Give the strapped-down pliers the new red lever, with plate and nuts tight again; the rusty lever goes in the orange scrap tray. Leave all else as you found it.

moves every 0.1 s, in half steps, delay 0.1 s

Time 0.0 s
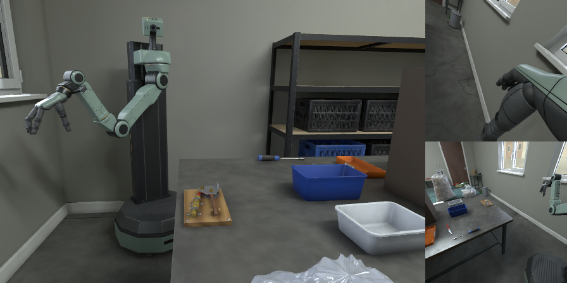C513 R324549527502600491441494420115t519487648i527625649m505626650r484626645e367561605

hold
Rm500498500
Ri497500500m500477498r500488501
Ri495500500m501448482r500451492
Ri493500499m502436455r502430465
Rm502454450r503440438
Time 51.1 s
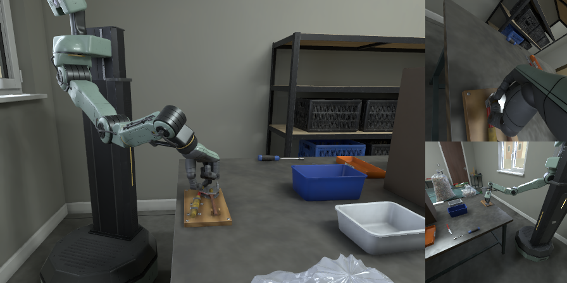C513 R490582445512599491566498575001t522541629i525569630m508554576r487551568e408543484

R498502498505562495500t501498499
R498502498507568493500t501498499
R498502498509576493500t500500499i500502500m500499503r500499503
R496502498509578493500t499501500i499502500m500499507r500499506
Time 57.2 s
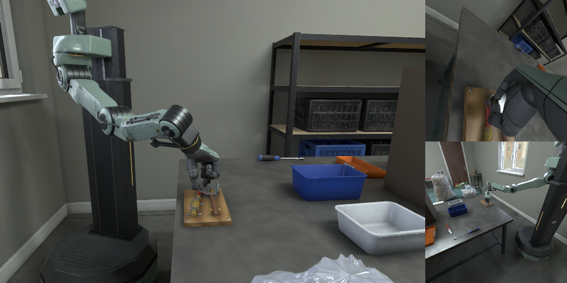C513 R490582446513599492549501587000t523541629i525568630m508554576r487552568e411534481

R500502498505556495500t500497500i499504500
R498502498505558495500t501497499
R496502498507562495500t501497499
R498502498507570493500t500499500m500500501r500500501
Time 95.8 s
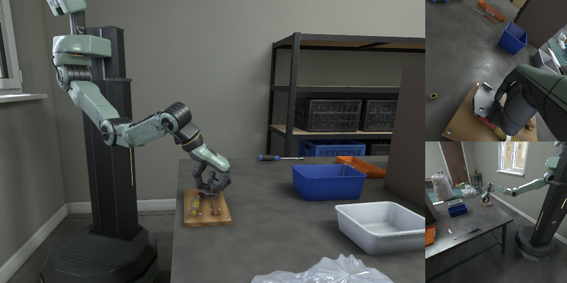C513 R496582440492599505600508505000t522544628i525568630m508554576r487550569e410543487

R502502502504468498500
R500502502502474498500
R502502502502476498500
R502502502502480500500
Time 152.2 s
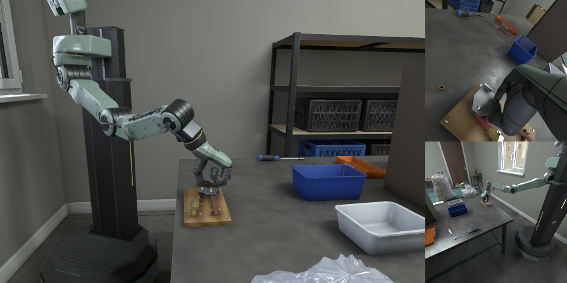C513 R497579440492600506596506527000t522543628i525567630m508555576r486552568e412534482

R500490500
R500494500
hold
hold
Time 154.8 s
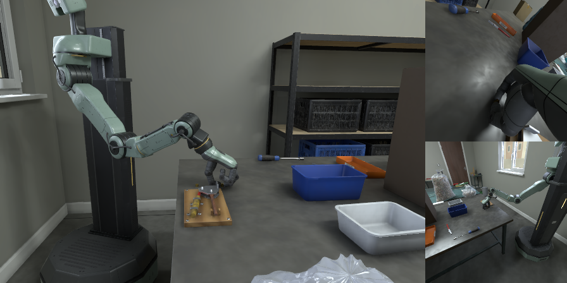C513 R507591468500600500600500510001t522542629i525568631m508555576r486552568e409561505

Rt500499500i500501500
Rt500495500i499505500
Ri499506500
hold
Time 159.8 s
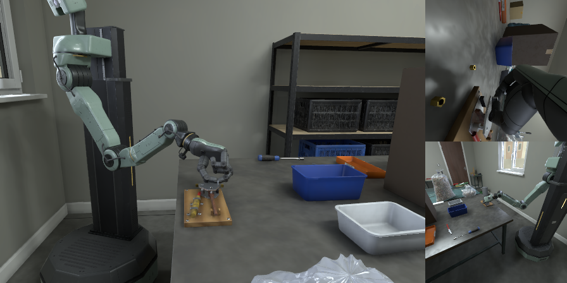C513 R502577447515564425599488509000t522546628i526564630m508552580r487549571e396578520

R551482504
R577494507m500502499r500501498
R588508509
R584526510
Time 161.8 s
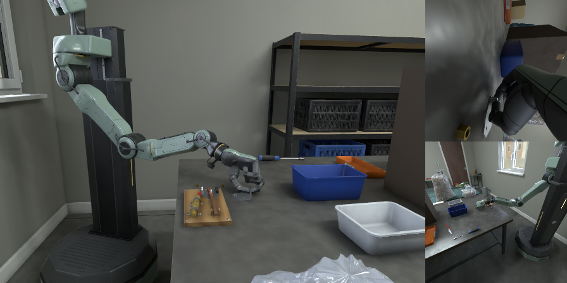C513 R529587450514564425599488509000t522544628i526565631m508554576r487550567e413565520

Rt500497500i500503500
Rt500493500i499509500m500499503r500499503
Rt500492500i498509500m500500507r500499506
Rt500495500m500500507r500497508
Rt500499500m500500507r500499507
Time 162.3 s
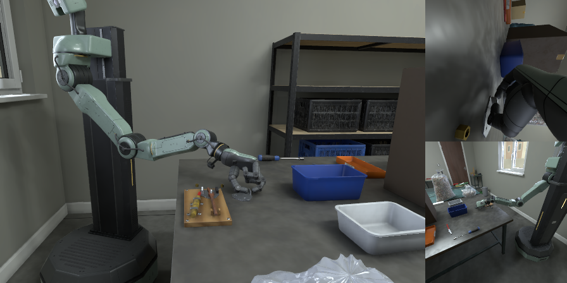C513 R529587450514564425599489509006t522538628i525573631m508553579r487549570e413565520

Rm500499506r500500506
Rm500499505
R500496500
R500490500r500500501
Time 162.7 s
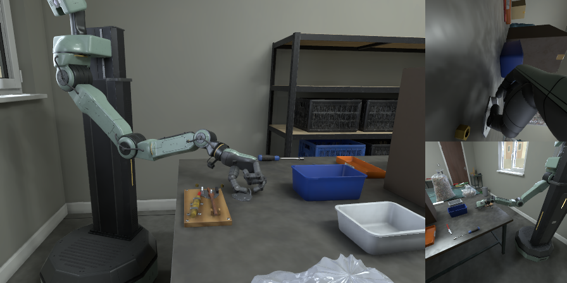C513 R529587450514564425599489509008t522537628i524575631m508552588r487549578e413565520

R496478498m500500501
R492468497
R481460492498500502500
R466456486
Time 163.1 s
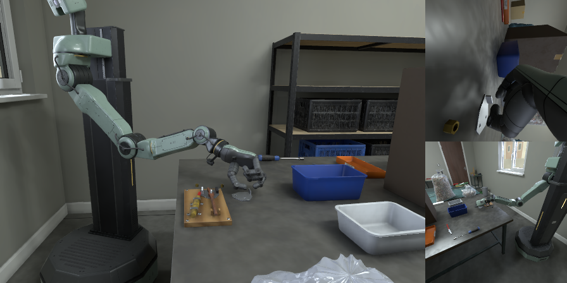C513 R529583450515564424599488509008t522537628i524575631m508552589r487549579e413565519

R447460476498500502500
R430466468496500502500
R417474462496502502500
R413482460496502502500
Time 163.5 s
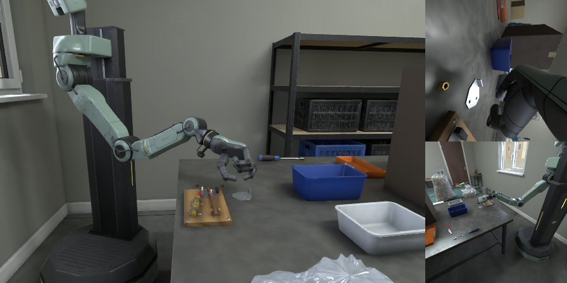C513 R517574445514562423599490510008t522537628i524575631m508552589r487549579e407569517

R421488465497500504500
R434492472497500504500
R455494479496502502500
R472496487
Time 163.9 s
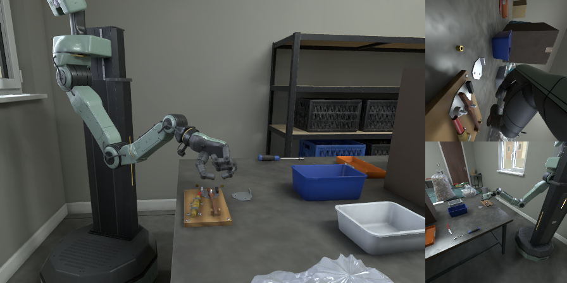C513 R500570437513561422599492511008t522537628i524575631m508552589r487549579e398575515

R487498494
R496500498
hold
hold
hold
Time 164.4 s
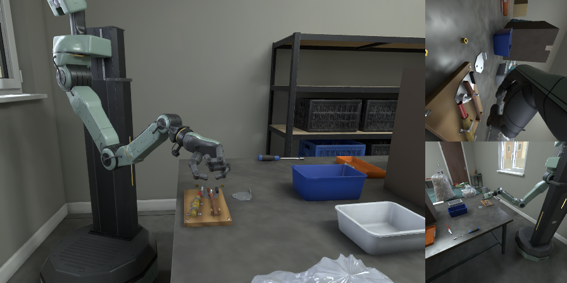C513 R497570435512560421599493510008t522537628i524575631m508552589r487549579e396576515

Rt500497505i498505506
Rt500485515i496518516
Rt500468520i496536518
Rt500461515i498541510
Rt499470506i500526502
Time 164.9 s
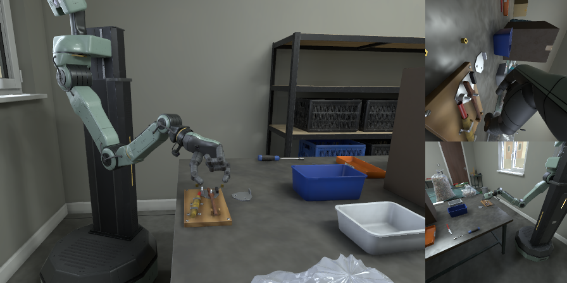C513 R497570436512560421599493510045t522514647i519604650m508552589r487549579e396576515

Rt498482498i501513498
Rt498491498
hold
Rt499497499i500501500
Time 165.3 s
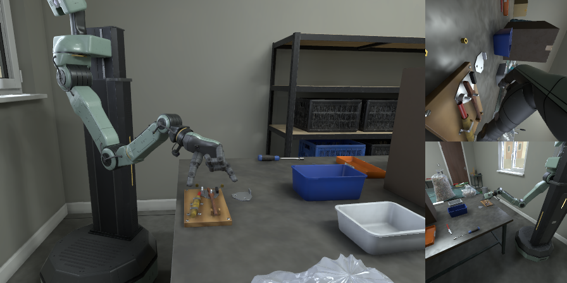C513 R497570436512560421599493510081t520488648i520624648m508552589r487549579e396576515

hold
hold
Rt500506501i500498500
Rt500510501i500495501
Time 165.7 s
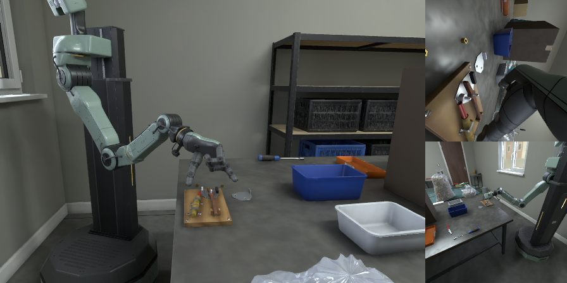C513 R497570436512560421599493510082t520487647i520625648m508552589r487549579e396576515

R500502500t500512501i500493501
Rt500511500i500491501
Rt500511500i500490501
Rt499511500i499489500
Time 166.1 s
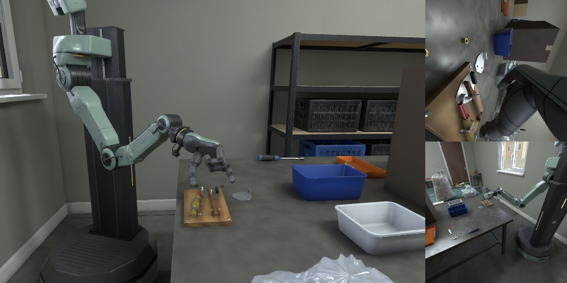C513 R497570435512560421599493510063t520502649i520615650m508552589r487549579e396576515

Rt499511500i499489500
Rt500511500i500489500
Rt500511500i500490500
Rt500510500i500490500
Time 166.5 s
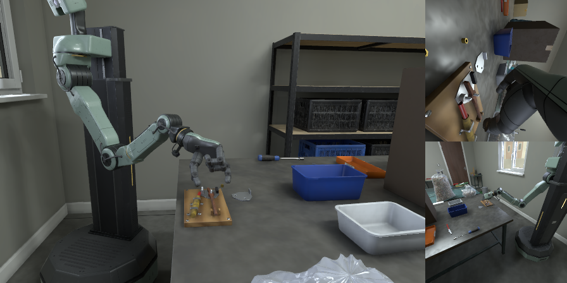C513 R497570435512560421599493510045t519514649i519603650m508552589r487549579e396576515

Rt500509500i500489500
Rt500509500i500489500
Rt500509500i500489500
Rt500509500i501489500
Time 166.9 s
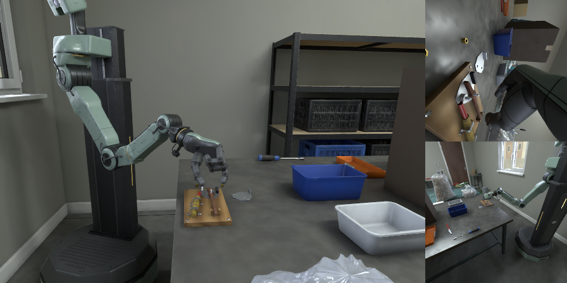C513 R497570435512560421599493510024t519527649i519588650m508552589r487549579e396576515

Rt500502500i500495500
Rt501507498i501491498m500500499r500500499
Rt501500500i500499500m499500500r500500501
Rt500503500i500497500
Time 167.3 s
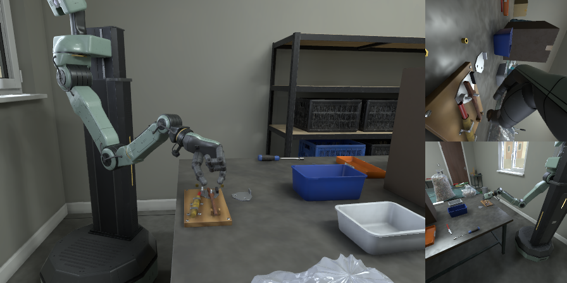C513 R497570435512560421599493510011t520534648i521578649m508552589r487549579e396576515

Ri500499501r500500501
Rt500506499i501493499r500500499
Rt502519495i503481494m500500497r500500496
Rt500499500i500499500m500501500r500499500
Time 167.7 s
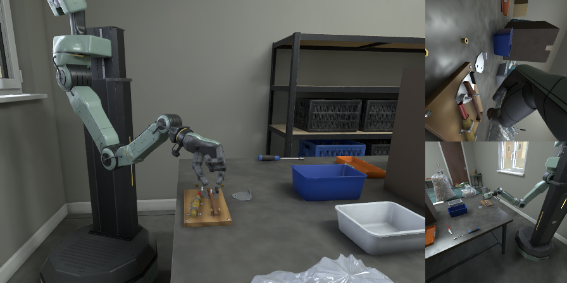C513 R497570435512560421599493510006t520538648i521574649m508552589r487549579e396576515

Rt500505499i500496499m500500499r500500499
Rt499490503i498511503m500500502r500500502
R500504500
R500506500
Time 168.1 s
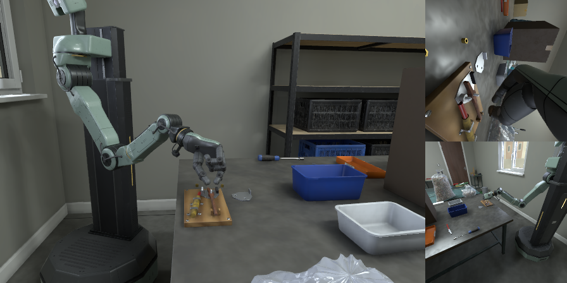C513 R497570435512560421599493510003t520540648i521571649m508552589r487548579e396576515

R500508500
R500508500
R500508500
R500506500
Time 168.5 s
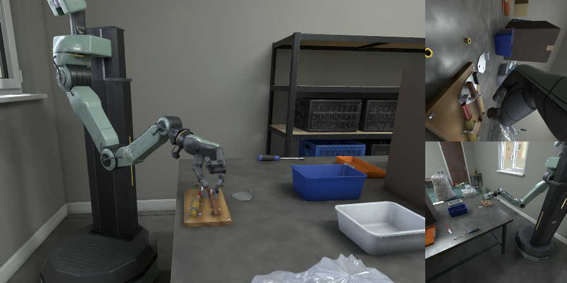C513 R497572435512560421599493510009t520536649i521575650m508552590r487548579e396577515

R498508500
R498508500
R500508500
R500508500
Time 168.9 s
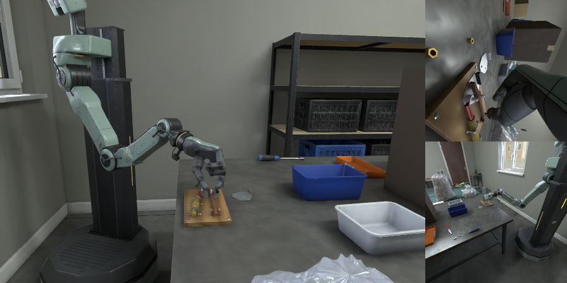C513 R497574435512560421599493510009t520536649i521575650m508552590r487548579e395577516

R500510500
R500510500
R500510500
R498512500
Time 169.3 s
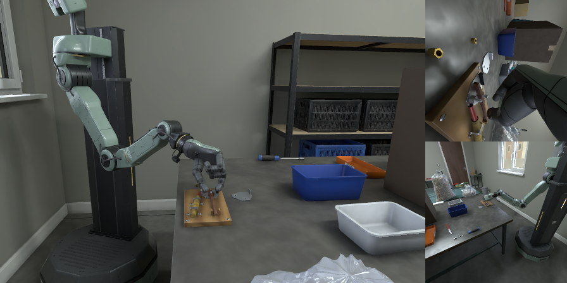C513 R497576435512560421599493510009t520536649i521575650m508552590r487548579e395578516

R498514500
R500516500
R500518500
R500518500
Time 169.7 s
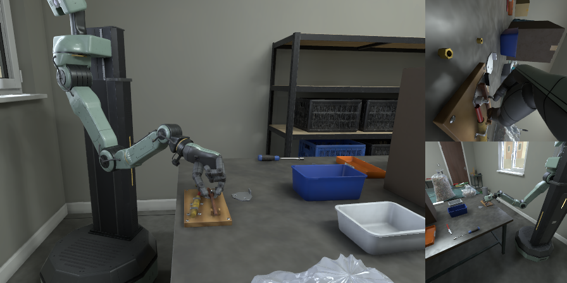C513 R497579435512560421599493510009t520536649i521575650m508552590r487548579e394579516

R500514500
R500508500
R500506500
hold
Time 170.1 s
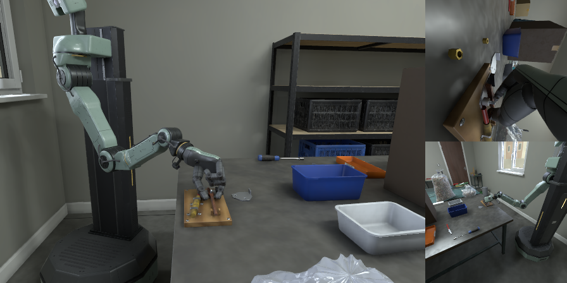C513 R497582435512560421599493510009t520536649i521575650m508552590r487548579e393579517

hold
Rt500503500i500500501
Rt500506500i500497501
Ri500495500
Rt501506500i501493500
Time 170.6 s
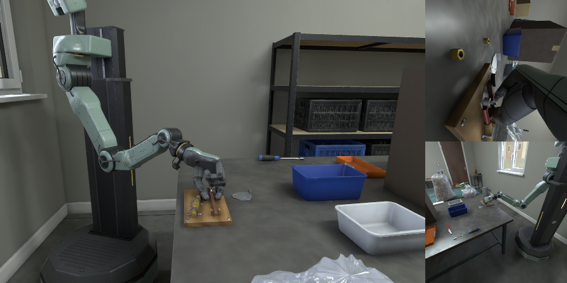C513 R497583435512560421599493510006t519539649i521575651m508552589r487548579e393579517

Rt501505500i501493500
Rt501505500i501494500
Rt500501499i500497499
Rt501506497i501492497m500500499r500500499
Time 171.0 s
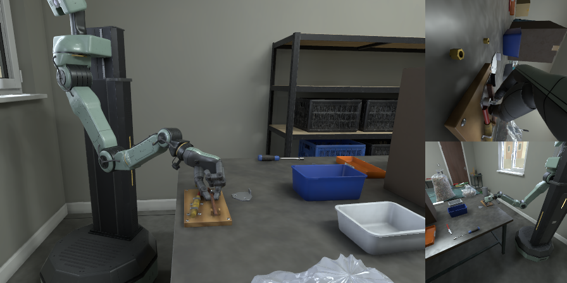C513 R497582435512560421599493510000t519544649i522569651m508552589r487548579e393579517

Rt501512495i502488495m500500496r500500496
Rt501509497i501491497
Rt501507498i501494498m500500496r500500496
Rm500500496r500500497
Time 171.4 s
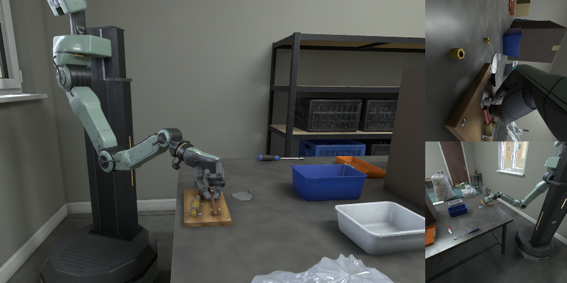C513 R497583435512560421599493510000t519544648i522567650m508552586r487548576e393579517

Ri501493498r500500497
Rm501500496r500501497
hold
R500498502m500500496r500501497
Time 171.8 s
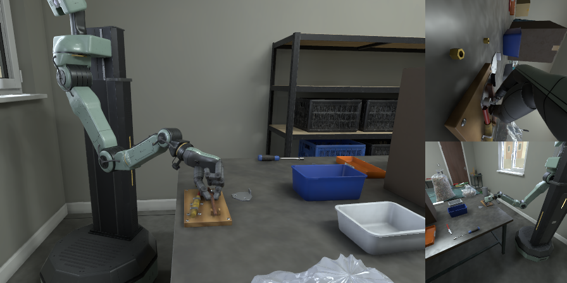C513 R497583435512560421599493510000t519544648i522568650m508553581r487549572e393579517

R500496502
R500490500
R500486500m500501498r500502498
R498482502
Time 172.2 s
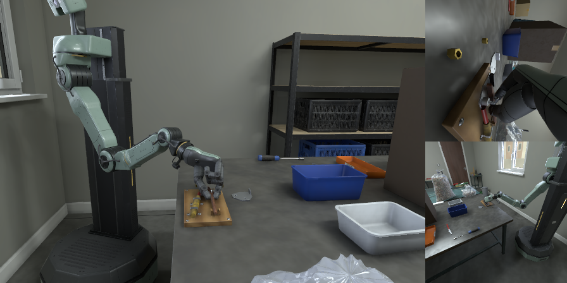C513 R497581435512560421599493510000t519544648i522568650m508553578r487550570e393579517

R498480502
R500476500
R500474500i501492497
R494470497i501493498
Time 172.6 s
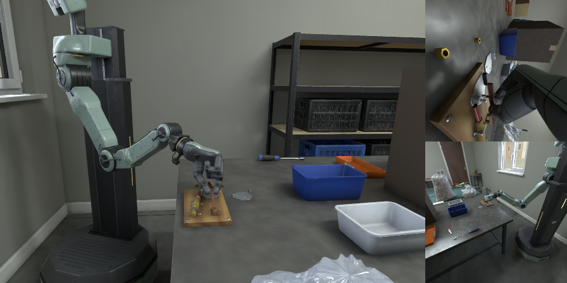C513 R497577435512560421599493510000t519544648i522568650m508554577r487552568e394578516

R487470490
R473472475500502498500
R457478463500504498500t501509498i501490497
R442484451500506498500t501510497i502489496m500500499
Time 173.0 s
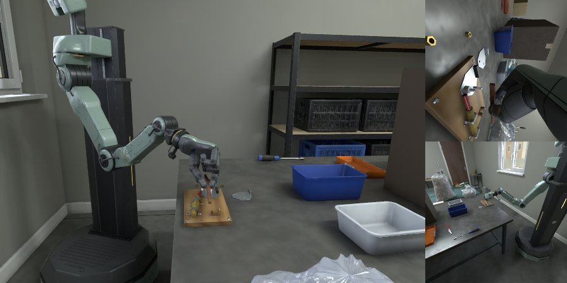C513 R492571432512560421599492509000t519544648i522568651m508554577r487552568e394577514

R430490440500508498500t501512497i502488496
R422496435500508496500t502514496i503486495
R417496433498508496500t502515495i502485494r500500499
R414496436498508496500i502485494
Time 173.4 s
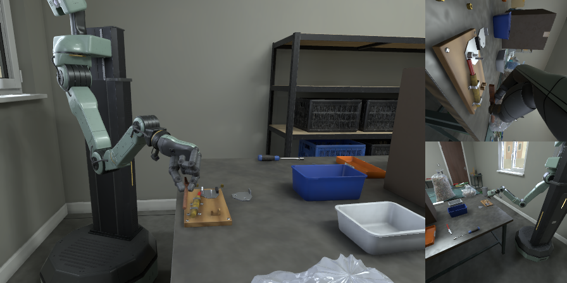C513 R476569418509559420599490504000t519545648i522567650m508554576r487552568e388579510

R412496440500508496500
R411498444500508496500
R407496449498508496500
R404498453498508498500
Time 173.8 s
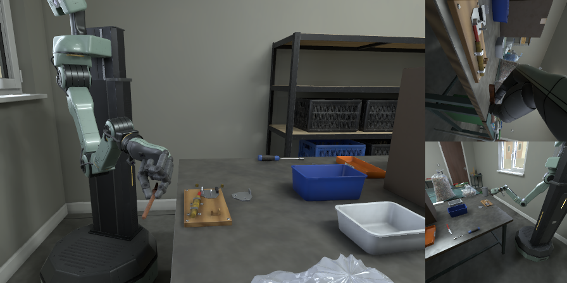C513 R459568406507558419599487499000t519545648i522567650m508554576r487552567e379581506

R404496455500508498500
R402496459500508496500
R401498464498510496500
R399498468498510496500
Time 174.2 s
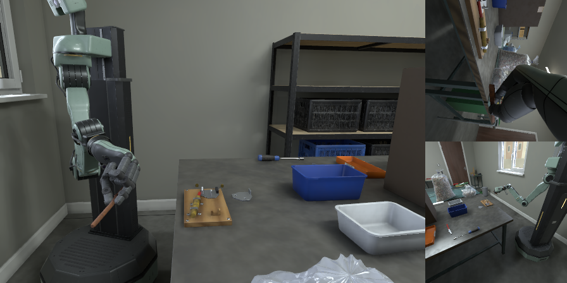C513 R435568395503557418598484493000t519545648i522567650m508554576r487552567e369584504

R398496472500508496500
R396496476500508496500
R395496481498510496500
R396496487498510498500
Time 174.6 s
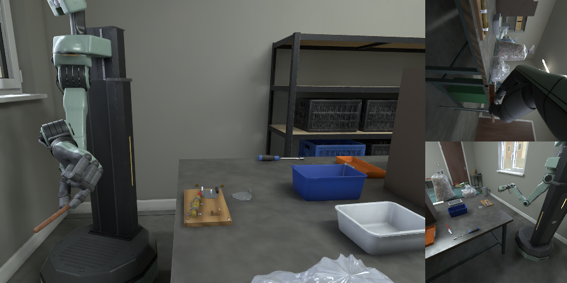C513 R412567389500556417597480487000t519545648i522567650m508554576r487552567e360586504

R394498491500510498500
R395496495500510496500
R393498501500508496500
R394496505500508496500
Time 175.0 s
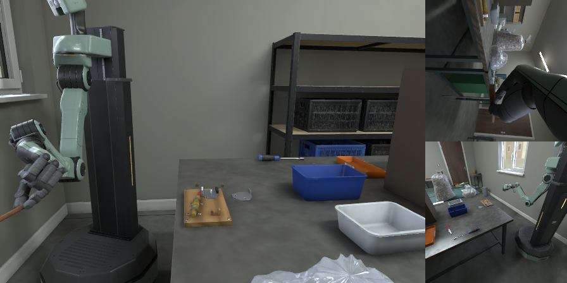C513 R388566387496556417595477480000t519545648i522567650m508554576r487552567e351588506

R396496509498510496500
R397496515498512496500
R396496521500510496500
R396496525500510496500
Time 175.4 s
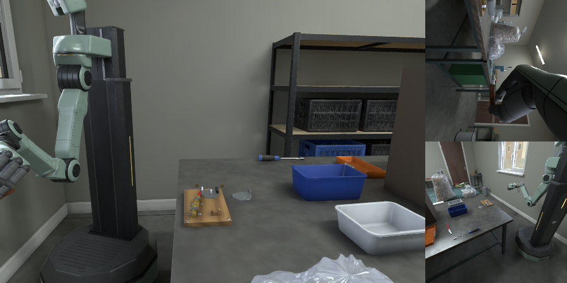C513 R367565389493555417593474475000t519545648i522567650m508554576r487552567e343590510

R399498528500510496500
R401496534500510496500
R402498540500512496500
R405496544500512496500
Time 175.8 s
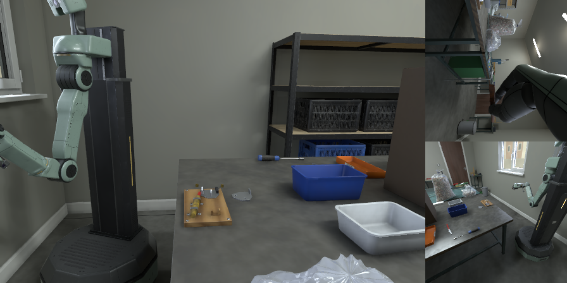C513 R344565396489555417590470469000t519545648i522567650m508554576r487552567e336592516

R407496550500510496500
R410496555500512496500
R412498559500512496500
R417498564500512496500
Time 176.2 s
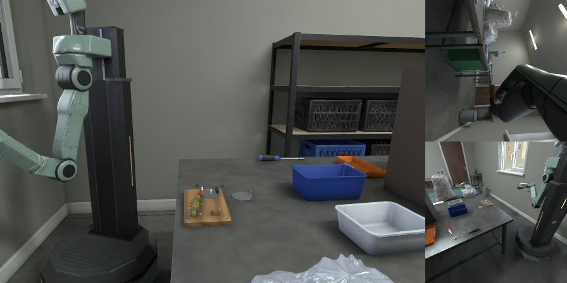C513 R321564409484554418586466461000t519545648i522567650m508554576r487552567e332593523

R422496568499512494500
R426496571499512494500
R432496571500512496500
R445498561500510496500
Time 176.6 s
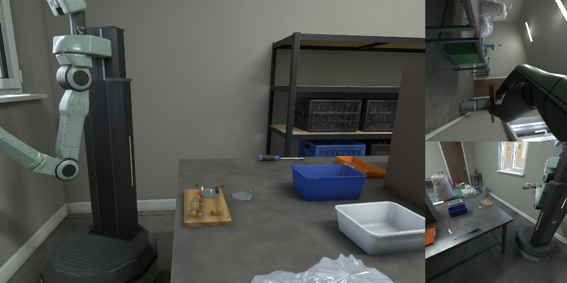C513 R303563424479554418581462455000t519545648i522567650m508554576r487552567e330595531

R458498549500508496500
R472500534
R482500520502504500500
R493500509
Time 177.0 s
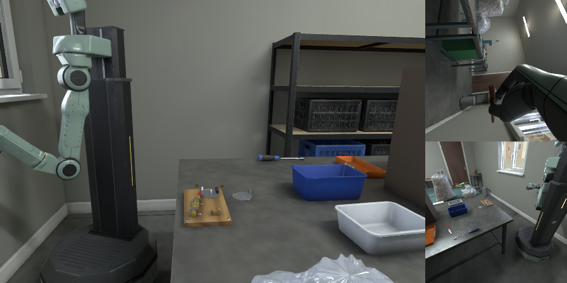C513 R295562434477554419578460451000t519545648i522567650m508554576r487552567e330596536

R498500502
R500500500500500500500
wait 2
B496500503
B489500508
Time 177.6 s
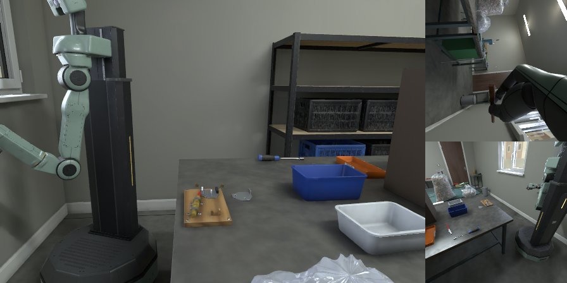C513 R294562435476554419577460451000t519545648i522567650m508554576r487552567e330596537

B482500514
B475500519
Rt503510497i502490497 B468499524
R502498500t503506498i501494498 B461499530
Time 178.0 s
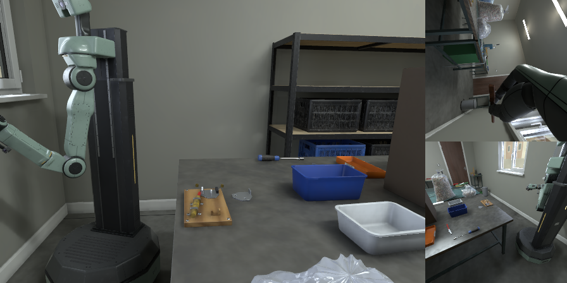C513 R303562441480554418579460454000t519545648i522567650m508554576r487552567e333596543

B456499533
Rr500500501 B451498536
Rt501509498i501492498 B446498540
Rt500510497i501491497 B443498541
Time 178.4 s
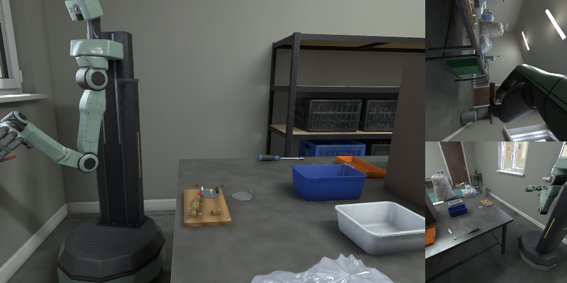C513 R319562454488554417583460462000t521544648i522567650m508554576r487552567e340596560

Rt501512496i502489496 B440498544
Rt501507498i501493498r500500499 B439497546
B438497546
R500500500t501506498r499500500 B438497545
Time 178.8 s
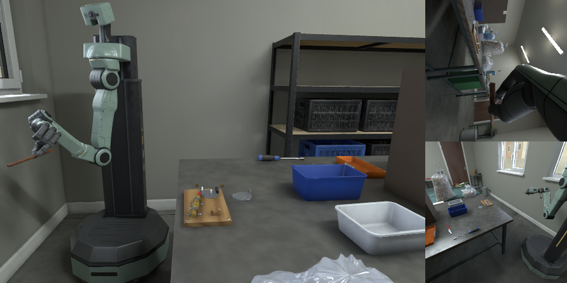C513 R343562480501554416588460475000t520545648i522568651m508554576r487552568e347596585

Rm500500501r500500501 B439497544
B441497543
B445498540
B448498537
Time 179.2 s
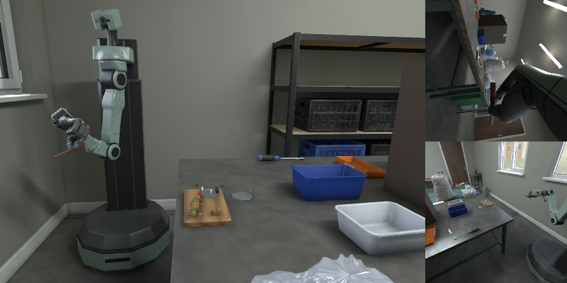C513 R361562506512554417591460488000t520544648i522567651m508554577r486552568e350596611

Rt500508498 B452498535
Rt501509498i502491497m500500499 B458498531
Rt501511497i502489496r500500499 B464499526
Rt501507498i501493497 B470499521
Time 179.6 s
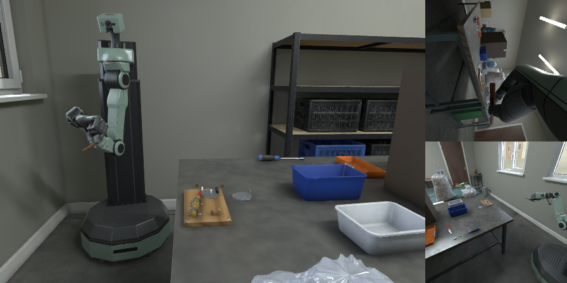C513 R370562526520554418592460496000t520544648i522567651m508554577r487552568e350596632

Rt501508497i501492497 B477499517
R498500498t501510497i501491497 B485499511
Rt501511496i502489496 B492499506
Rt501506498i501493498
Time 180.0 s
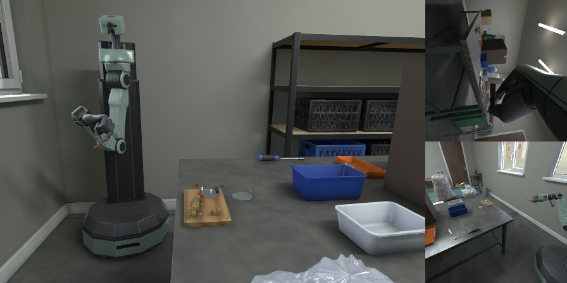C513 R375562537525554420592460501000t520544648i522567650m508554576r487552567e349596642

hold
Rr500500501
Rm500500501
hold
